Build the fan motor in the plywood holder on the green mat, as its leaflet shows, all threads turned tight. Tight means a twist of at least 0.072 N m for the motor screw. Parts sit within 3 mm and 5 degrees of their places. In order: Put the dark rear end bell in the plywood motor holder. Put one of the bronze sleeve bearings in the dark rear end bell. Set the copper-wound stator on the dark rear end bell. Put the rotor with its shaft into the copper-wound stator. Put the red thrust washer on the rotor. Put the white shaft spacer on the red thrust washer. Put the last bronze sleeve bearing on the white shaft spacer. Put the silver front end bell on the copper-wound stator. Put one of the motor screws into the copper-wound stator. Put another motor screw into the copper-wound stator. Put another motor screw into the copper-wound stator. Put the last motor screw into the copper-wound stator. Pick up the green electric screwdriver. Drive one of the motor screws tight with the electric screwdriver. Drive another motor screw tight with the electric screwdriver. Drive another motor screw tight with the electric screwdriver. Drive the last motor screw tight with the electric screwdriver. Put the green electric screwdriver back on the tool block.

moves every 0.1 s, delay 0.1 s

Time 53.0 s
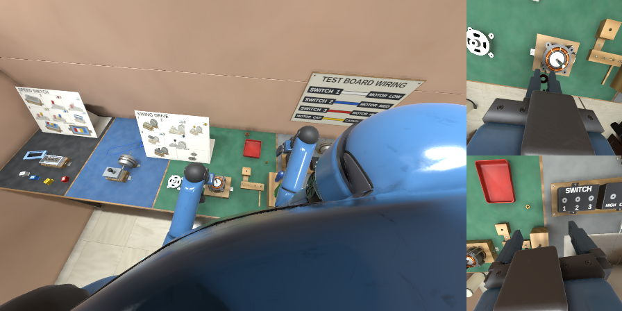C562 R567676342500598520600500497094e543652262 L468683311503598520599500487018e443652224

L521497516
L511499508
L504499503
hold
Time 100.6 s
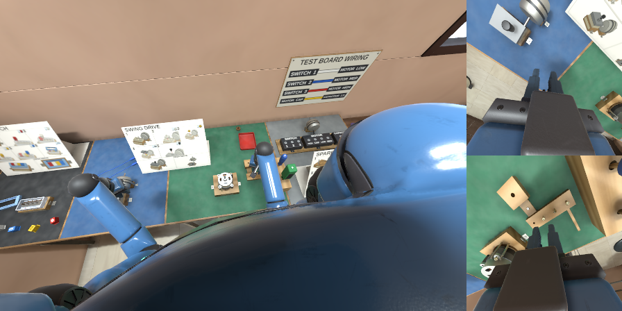C562 R533703330499600500596501473018e543651251 L373675294488598517583500556022e430650231

R529508502501491499500
R519505501501495499500
R509502501500498499500
hold
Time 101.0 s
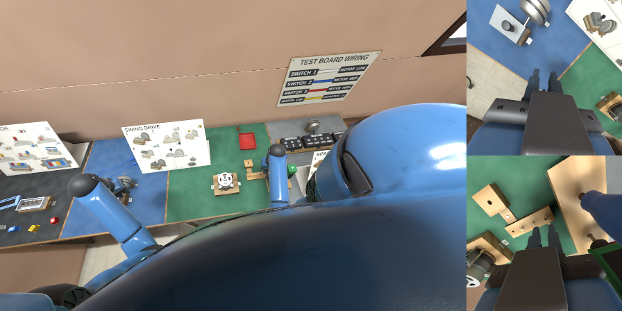C562 R546707330500600500599500486018e541651250 L373675294488598517583500556022e430650230

R500500500
hold
hold
hold
R500511500
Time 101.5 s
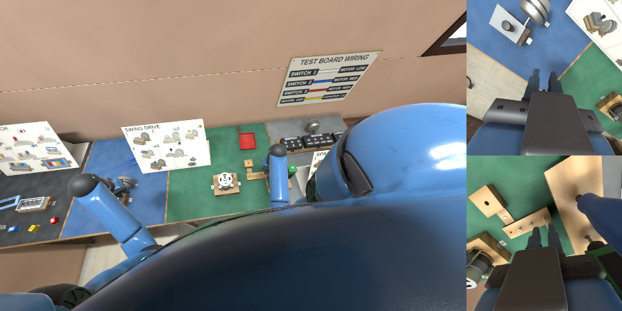C562 R547707330500600500599500487018e541651251 L373675294488598517583500556022e430650230

R500521500
R499522500
R499518500
R500510500
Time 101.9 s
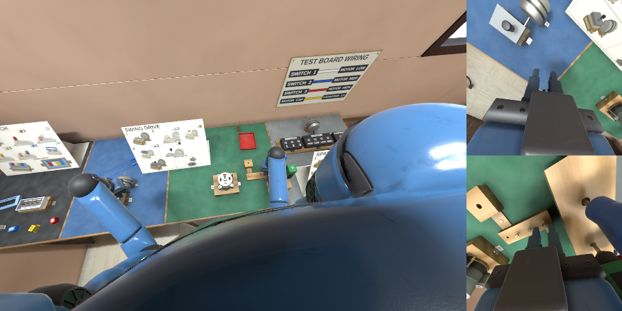C562 R547714330500600500599500486018e541651251 L373675294488598517583500556022e430650231

hold
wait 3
R500500500500500500482
hold
hold
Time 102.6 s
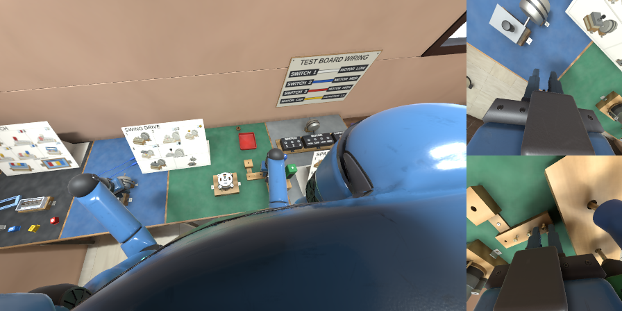C562 R547717330500600500599500487018e541651251 L373675294488598517583500556022e430650230

hold
hold
hold
R500495500
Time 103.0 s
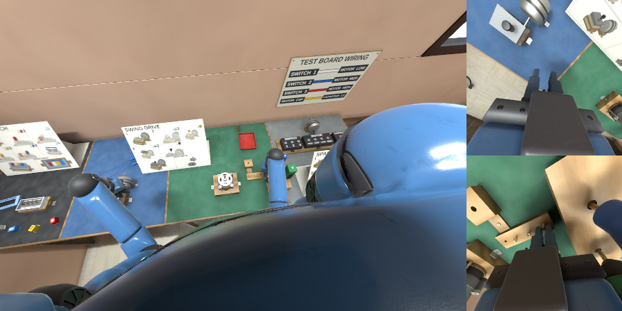C562 R547717330500600500599500487008e541651251 L373675294488598517583500556022e430650230

R500485500
R500477499
R499474498
R494477495500501500500
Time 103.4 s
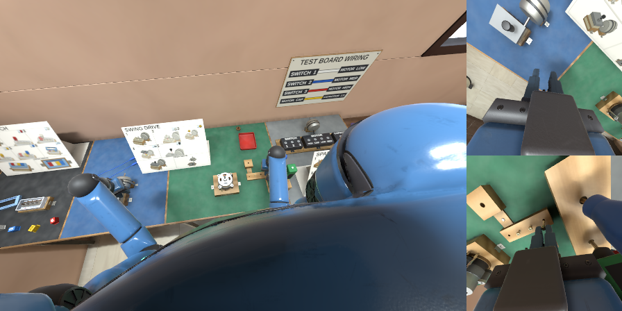C562 R547710330500600500599500486008e541651250 L373675294488598517583500556022e430650230

R487482490501503500500
R478483484501505501500
R470480478501507501500
R465478475501508501500
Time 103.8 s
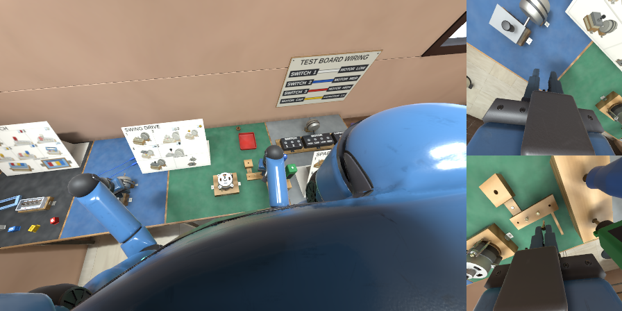C562 R539701325500600502598500481008e542651246 L373675294488598517583500556022e430650230

R463477473501508501500
R463477473501508502500
R463478473501508503500
R462479473500509503500
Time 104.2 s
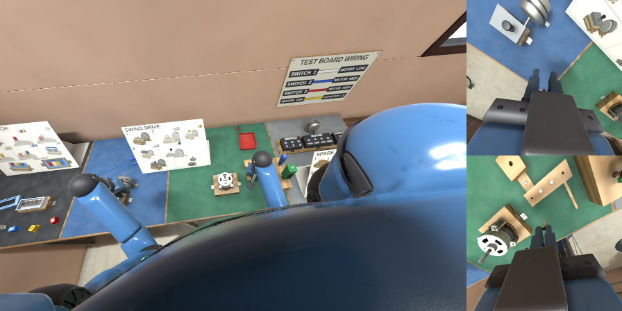C562 R525692315500600504595501470008e548649238 L373675294488598517583500556022e431650231

R460480475500509502500
R458485480499509502500
R456492485498510503500
R454500492498510502500
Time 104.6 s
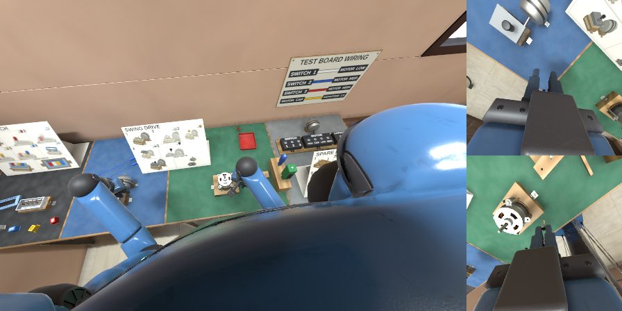C562 R505683304498600505590504456008e555649242 L373675294488598517583500556022e430650231

R453509499498510501500
R455515504498509501500
R460518508499508501500
R469516509498506500500
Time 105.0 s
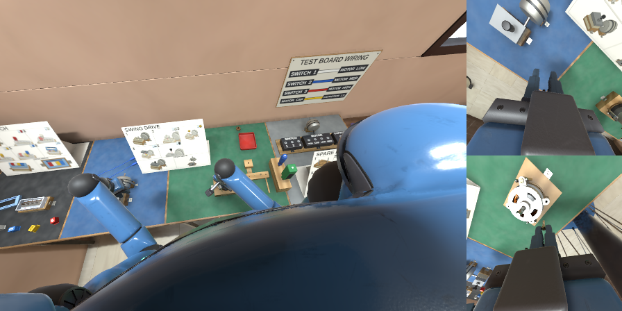C562 R486687303497600503582504444008e549651253 L373675294488598517583500556022e431650230

R480511507497504498500
R489506505498502498500
hold
hold
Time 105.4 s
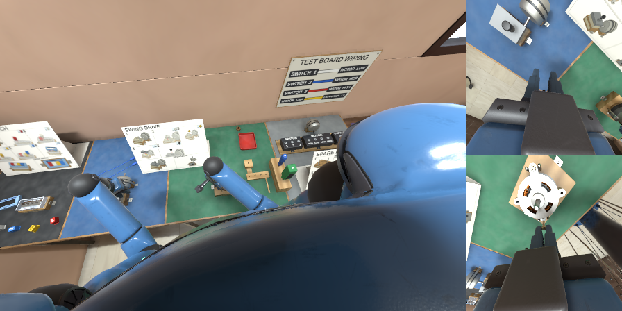C562 R478692306500600500579500439008e541652260 L373676294488598517583500556022e431650230

hold
hold
R500500500
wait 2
R500506500
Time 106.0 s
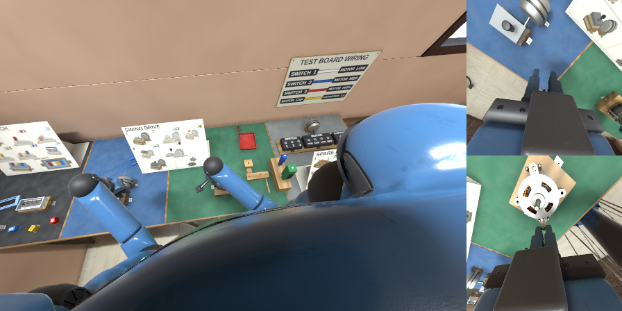C562 R478692306500600500579500439008e541652260 L373675294488598517583500556022e430650230

R501512500
R501514500
R500513500
R500511500
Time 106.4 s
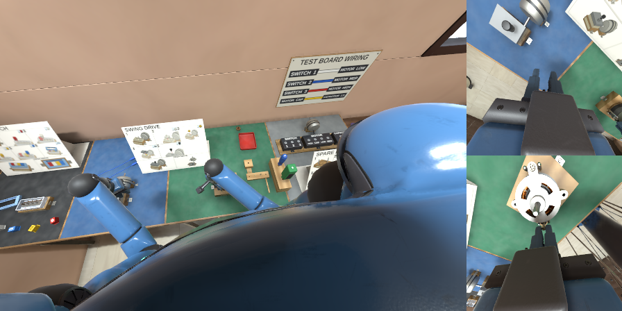C562 R478697306500600500579500439008e541652259 L373675294488598517583500556022e430650231

R500509500
R500505500
hold
hold
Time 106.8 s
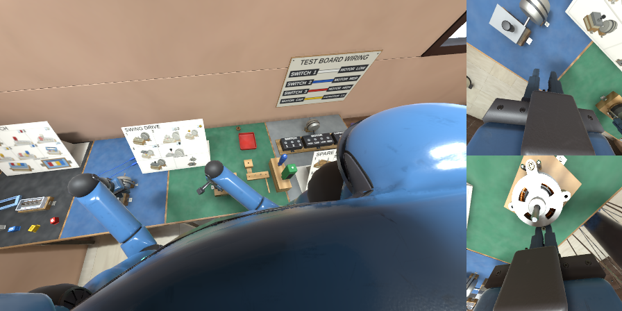C562 R478700306500600500579500439008e542652259 L373675294488598517583500556022e430650230

hold
hold
R500500500500501500510
hold
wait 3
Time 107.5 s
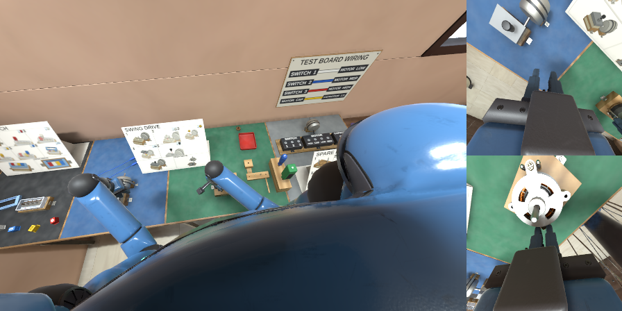C562 R478700306500600500579500439010e542652259 L373675294488598517583500556022e430650230

hold
R500494500
R500485500
R503481500500498500500
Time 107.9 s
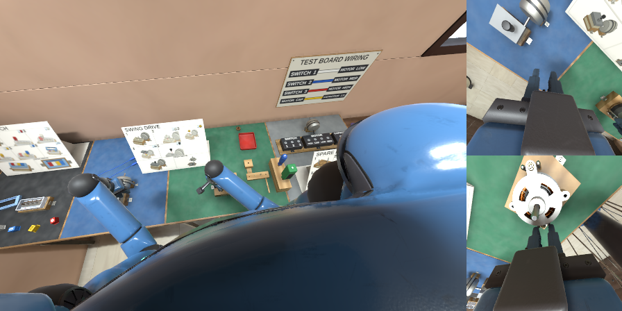C562 R478698306500600500579500439018e542652259 L373675294488598517583500556022e430650230

R507483499500496500500
R515487498500493500500
R524490498500488500500
R528494500500484500500
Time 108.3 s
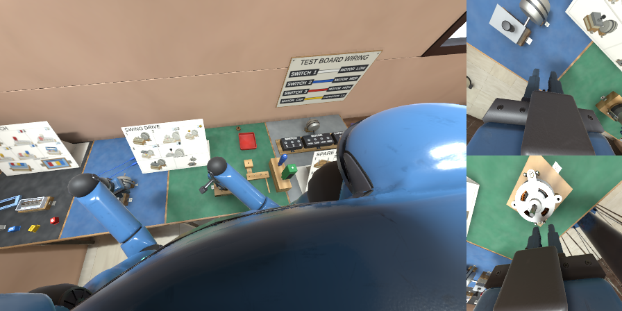C562 R483691306499600500584501446018e543652258 L373676294488598517583500556022e431650230

R527498502500482499500
R528502506501482499500
R530506510501482499500
R533510515500481500500
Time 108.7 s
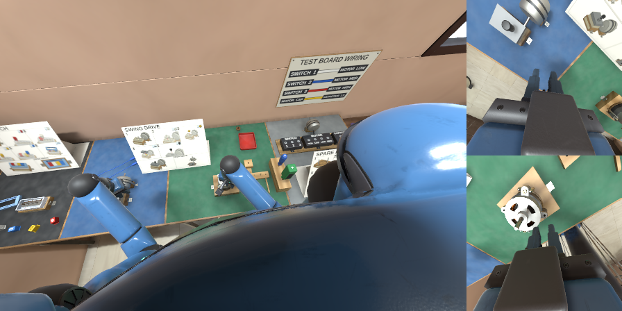C562 R495691308500600500595500470018e549651252 L373675294488598517583500556022e430650231

R536514519500481500500
R537516521500482499500
R536517522501482499500
R534517523501481499500
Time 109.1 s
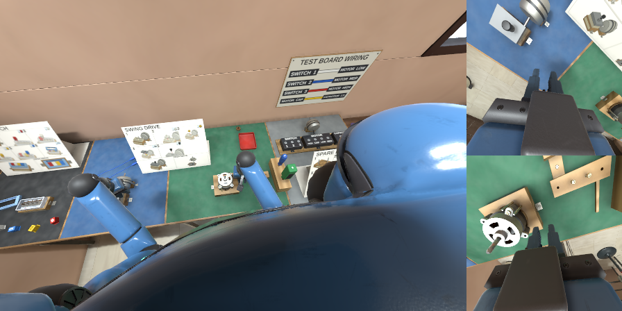C562 R511697316499600499600501498018e549651247 L373675294488598517583500556022e430650231

R532516522501481499500
R529514520501482499500
R527513518500484499500
R522511515500487499500
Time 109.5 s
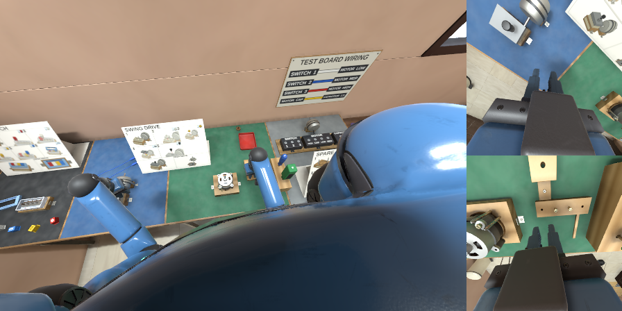C562 R525704324500600500597500526018e545651247 L373675294488598517583500556022e430650230

R515508511501490500500
R509505506501494500500
hold
hold
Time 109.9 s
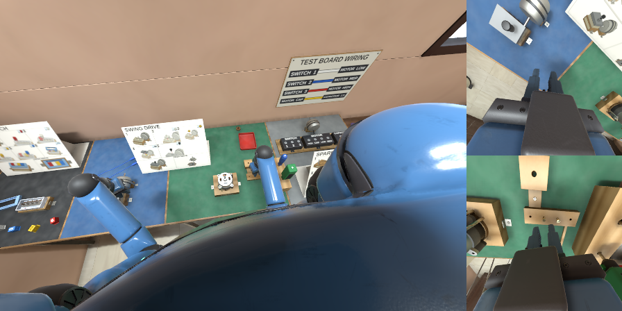C562 R531707328499600500592501538018e543651249 L373675294488598517583500556022e430650230

R500499500
hold
hold
R500511500
R500522500
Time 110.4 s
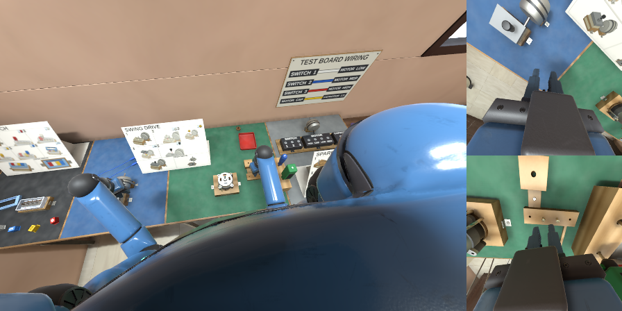C562 R531707329500600500592500538018e543651249 L373675294488598517583500556022e430650230

R499522500
R499517500
R500510500
hold
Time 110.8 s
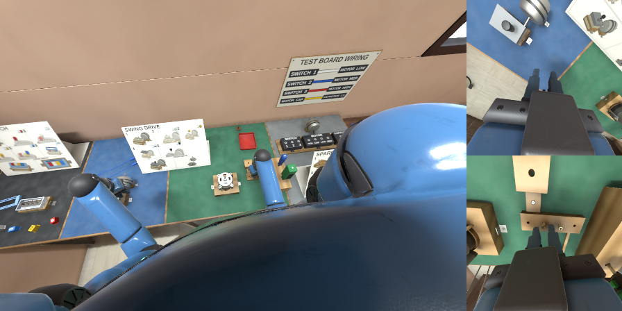C562 R531716328500600500592500538018e543651250 L373675294488598517583500556022e430650230

hold
hold
hold
R500500500500500500482
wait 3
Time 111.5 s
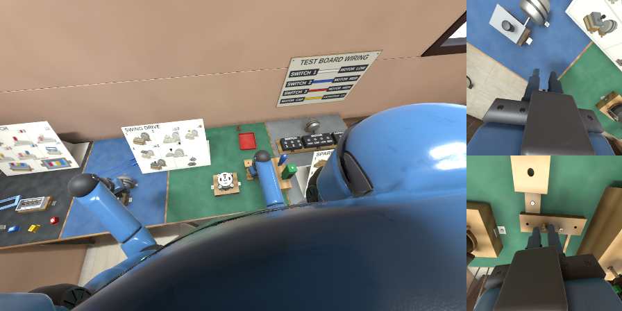C562 R531717329500600500592500538018e543651250 L373675294488598517583500556022e430650230

hold
hold
R500494500
R500483500
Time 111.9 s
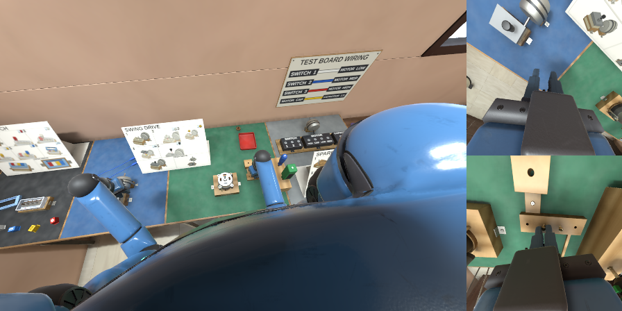C562 R531717329500600500592500538008e543651250 L373675294488598517583500556022e430650230

R499476499
R498474498
R492476495499497499500
R484479490499492500500
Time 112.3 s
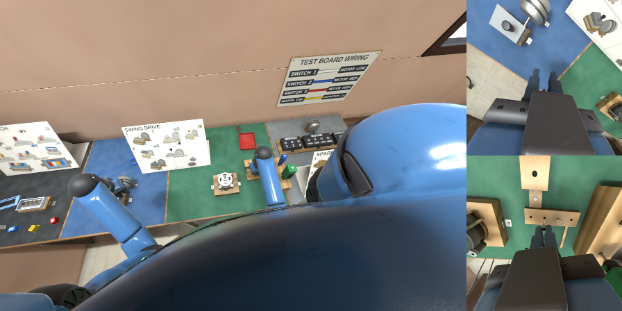C562 R530706328500600500592500539008e543651249 L373675294488598517583500556022e430650230

R475479485500488500500
R466476480500485500500
R461476477500483501500
R459479475499483501500
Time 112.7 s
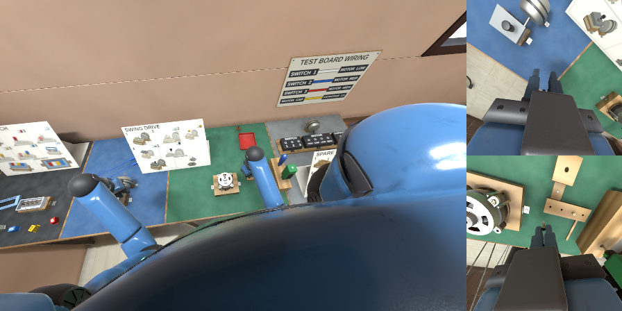C562 R517696321501600501583499556008e546651247 L373675294488598517583500556022e430650230

R460485476499484501500
R464493479499484501500
R472499484499486501500
R481503490500490500500
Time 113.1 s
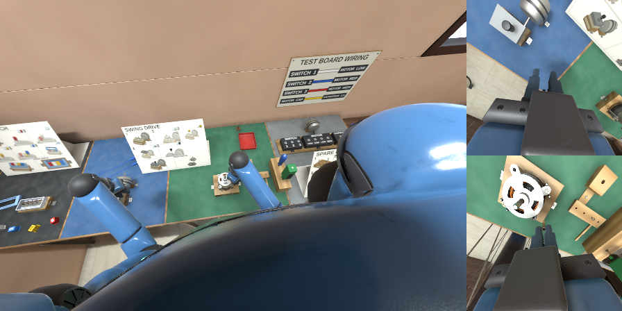C562 R503691312501600500569499573008e549651250 L373675294488598517583500556022e430650231

R489503494500495500500
R496501498500498501500
hold
hold
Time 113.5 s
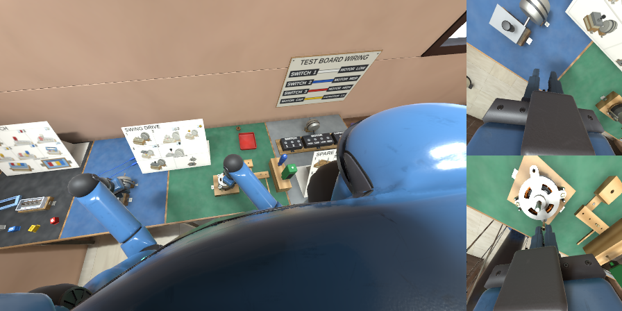C562 R497692309500600500561500579008e549651251 L373675294488598517583500556022e431650231

hold
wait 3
R501505500
R501510500
R501511500
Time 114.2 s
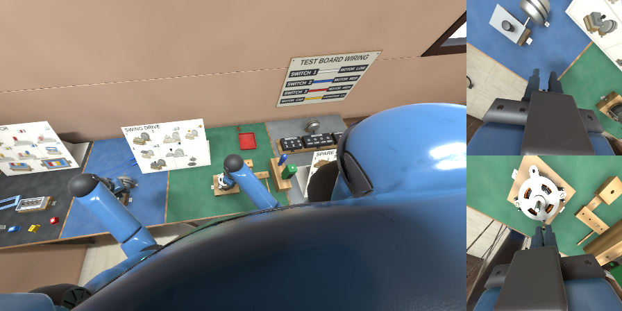C562 R497693309500600500561500579008e549651251 L373675294488598517583500556022e430650230

R500510500
R500511500
R500512500
R500511500
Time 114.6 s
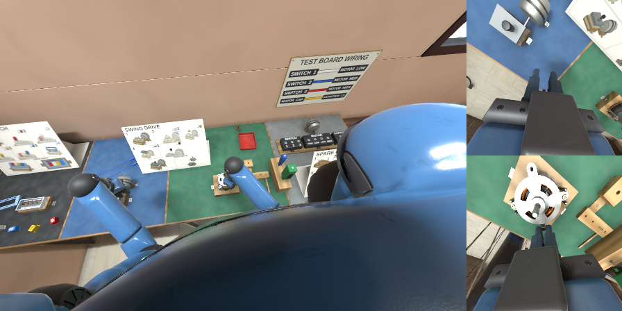C562 R497698309500600500561500579008e550651250 L373675294488598517583500556022e430650230

R500508500
hold
hold
hold
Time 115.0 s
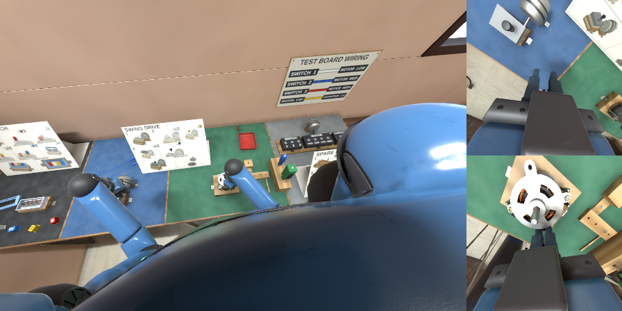C562 R497702309500600500561500579008e550651249 L373675294488598517583500556022e430650231

R500500500500500500510
hold
hold
hold
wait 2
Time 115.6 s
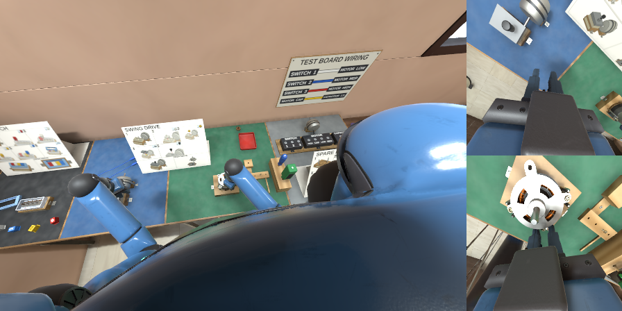C562 R497702309500600500561500579018e550651249 L373675294488598517583500556022e430650230

R500495500
R500486500
R500481500
R502482501
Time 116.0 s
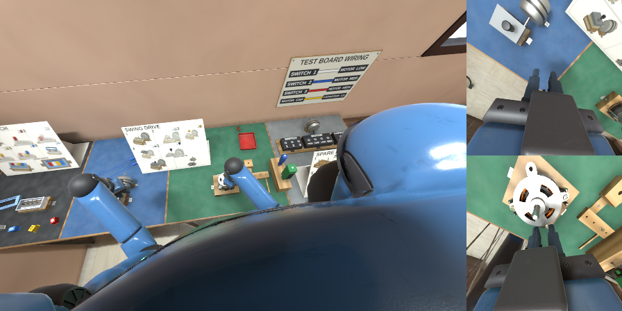C562 R497698309500600500561500579018e550651250 L373675294488598517583500556022e430650230

R507488504500502499500
R512496508500505499500
R520504513500508500500
R531510518500512500500
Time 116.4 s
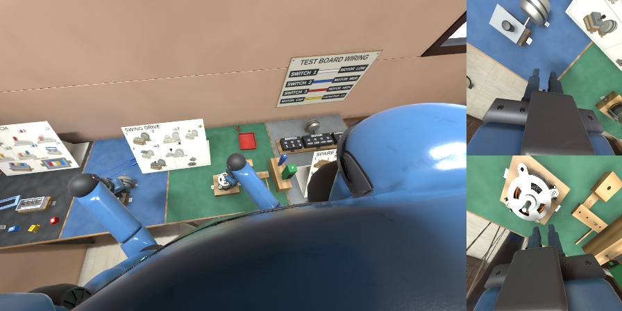C562 R501694312500600500565500576018e549651250 L373675294488598517583500556022e431650231

R537514522500514500500
R539515524500515500500
R540515524501515500500
R541514524501515499500
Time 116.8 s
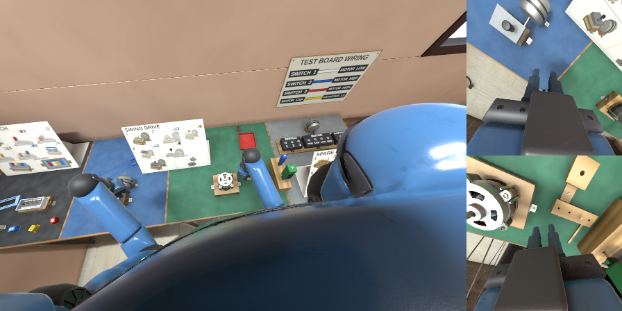C562 R518700321499600499580501560018e547651247 L373675294488598517583500556022e430650231

R539513524500514499500
R535513522500513499500
R528510517501511499500
R519507512501507499500
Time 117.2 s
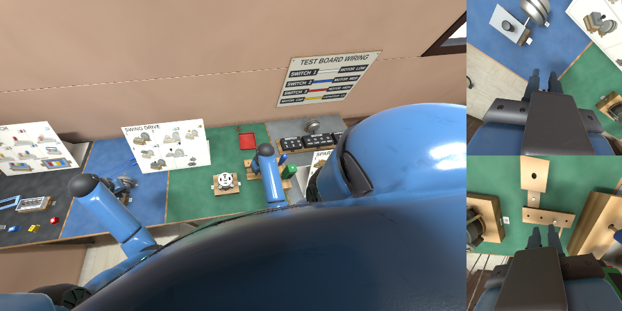C562 R534706331500600499591501542018e543651251 L373675294488598517583500556022e430650230

R511504506500504499500
hold
hold
R500499500
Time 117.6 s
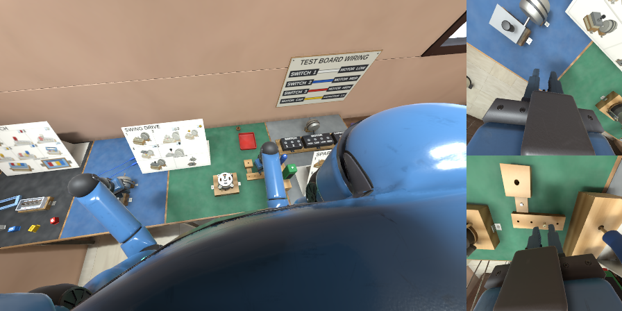C562 R538707333500600499593500538018e542652254 L373675294488598517583500556022e430650230

hold
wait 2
R500511500
R499522500
R499523500
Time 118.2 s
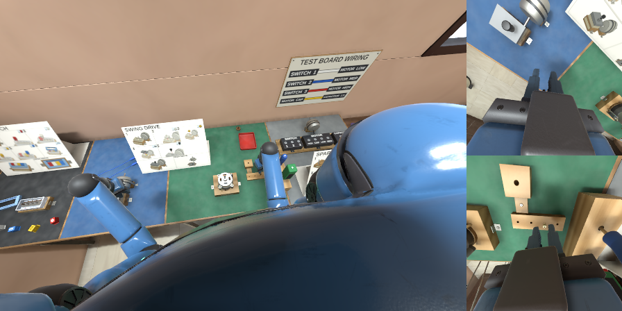C562 R538709333501600500593500538018e542652254 L373675294488598517583500556022e430650230

R500518500
R500510500
hold
hold
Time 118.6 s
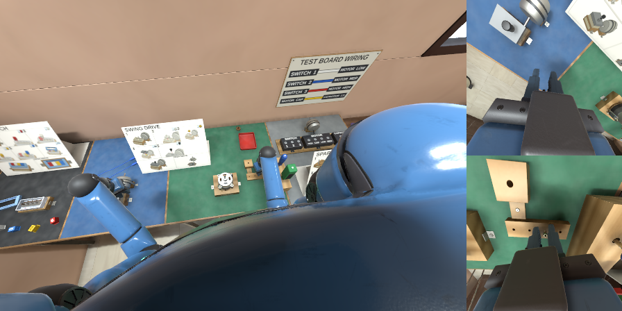C562 R538717333501600499593500538018e542652254 L373675294488598517583500556022e430650230

hold
hold
R500500500500500501482
hold
hold
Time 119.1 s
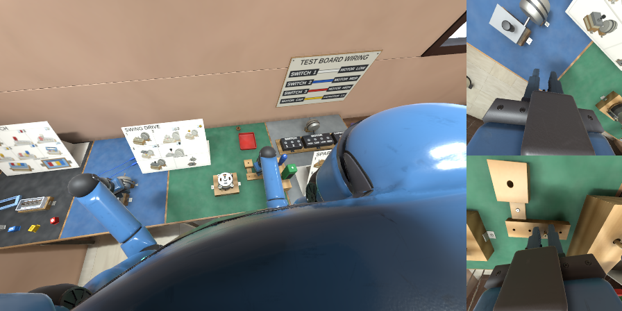C562 R538717333500600500593500538018e542652254 L373675294488598517583500556022e430650230

hold
hold
hold
R500493500
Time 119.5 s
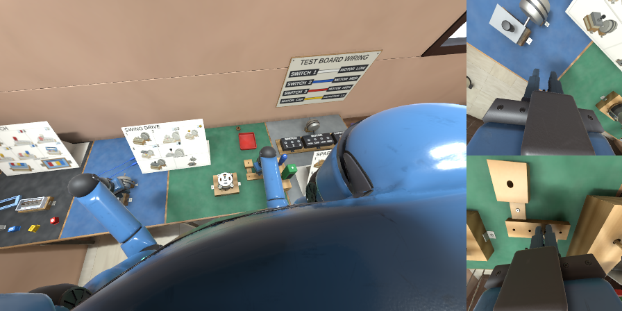C562 R538717333500600500593501538008e542652254 L373675294488598517583500556022e430650230

R500483500
R499477499
R498475500
R491478501500498500500
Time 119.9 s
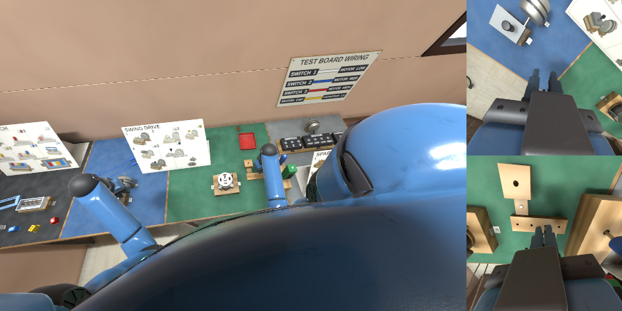C562 R537710333500600500593500538008e542652253 L373675294488598517583500556022e430650230

R481483503500495500500
R469485506500493500500
R458484508500491500500
R451483509500489500500
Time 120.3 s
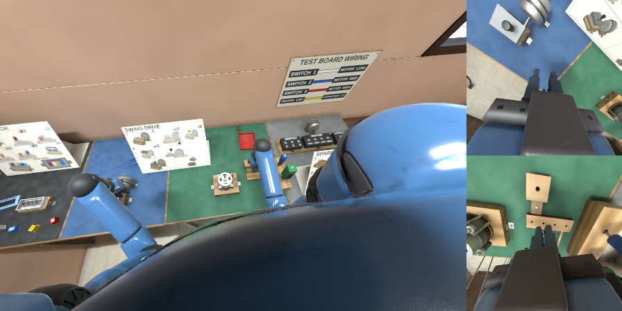C562 R529703335500600500590500544008e542652256 L373675294488598517583500556022e430650231

R449482509500489500500
R449483507499489501500
R449484503499488501500
R449487496500488500500
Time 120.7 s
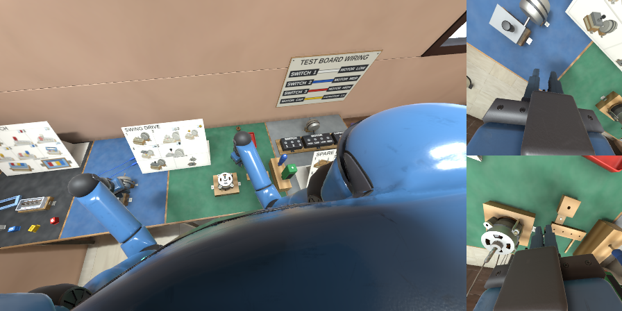C562 R505694339501600500580500560008e538651266 L373675294488598517583500556022e430650230

R449491488500488500500
R453496480500487501500
R460500474500488501500
R470502475499491501500
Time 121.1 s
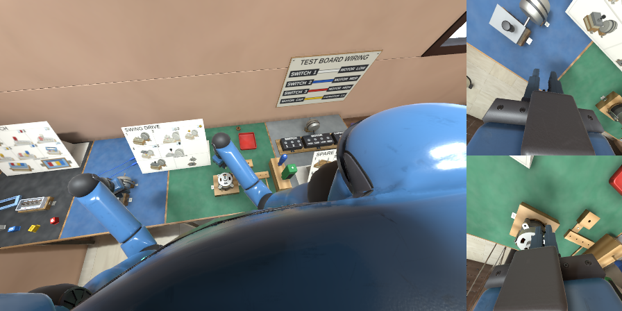C562 R483691333501600501567499574008e532650272 L373676294488598517583500556022e431650230

R481503481499494501500
R491503488500496500500
R497501495
hold
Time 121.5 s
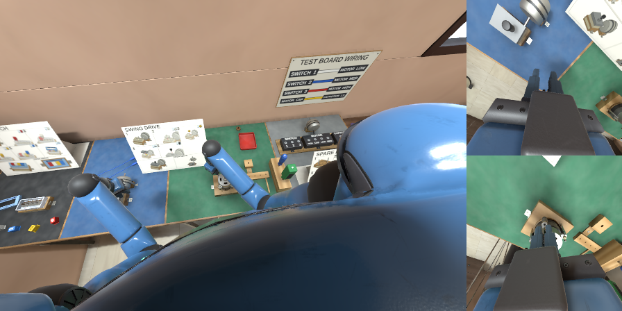C562 R476692325501600500561499579008e531650270 L373675294488598517583500556022e430650231

hold
hold
hold
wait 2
R500505500499500501500
